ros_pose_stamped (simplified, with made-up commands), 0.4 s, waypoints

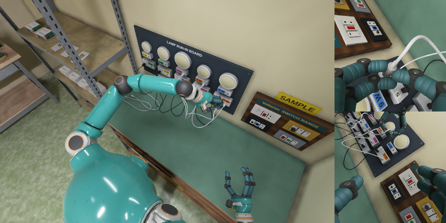R 380 -367 259, 80 60 7, 27 -46 85, 79, tips 0 -48 146, 12 47 147, -12 48 147. L 595 -149 317, 47 -53 -71, -47 53 -70, 0, tips 0 10 129, 12 -10 131, -12 2 128. Base. Camera 93 -286 1024, 40 39 -83, 61 -79 -7
right_pose: {position: {x: 0.3803, y: -0.3672, z: 0.2585}, orientation: {x: 0.460, y: 0.503, z: 0.718, w: 0.137}}
right_gripper: {position: 0.0789}
right_thumb: {thumb_x: 0.0000, thumb_y: -0.0484, thumb_z: 0.1458}
right_index: {index_x: 0.0115, index_y: 0.0475, index_z: 0.1468}
right_middle: {middle_x: -0.0115, middle_y: 0.0478, middle_z: 0.1465}
left_pose: {position: {x: 0.5947, y: -0.1486, z: 0.3172}, orientation: {x: -0.328, y: 0.865, z: -0.355, w: 0.135}}
left_gripper: {position: 0.0000}
left_thumb: {thumb_x: 0.0000, thumb_y: 0.0100, thumb_z: 0.1293}
left_index: {index_x: 0.0115, index_y: -0.0102, index_z: 0.1312}
left_middle: {middle_x: -0.0115, middle_y: 0.0017, middle_z: 0.1278}
base: {forward: 0.0000, left: 0.0000, turn_left: 0.000}

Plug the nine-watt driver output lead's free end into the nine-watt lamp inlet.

right_pose: {position: {x: 0.3806, y: -0.3670, z: 0.2589}, orientation: {x: 0.460, y: 0.503, z: 0.719, w: 0.137}}
right_gripper: {position: 0.0795}
right_thumb: {thumb_x: 0.0000, thumb_y: -0.0482, thumb_z: 0.1457}
right_index: {index_x: 0.0115, index_y: 0.0476, index_z: 0.1465}
right_middle: {middle_x: -0.0115, middle_y: 0.0474, middle_z: 0.1464}
left_pose: {position: {x: 0.6541, y: -0.1682, z: 0.2716}, orientation: {x: -0.269, y: 0.841, z: -0.454, w: 0.118}}
left_thumb: {thumb_x: 0.0000, thumb_y: 0.0000, thumb_z: 0.1223}
left_index: {index_x: 0.0115, index_y: 0.0048, index_z: 0.1212}
left_middle: {middle_x: -0.0115, middle_y: 0.0053, middle_z: 0.1247}
base: {forward: 0.0001, left: 0.0000, turn_left: 0.000}
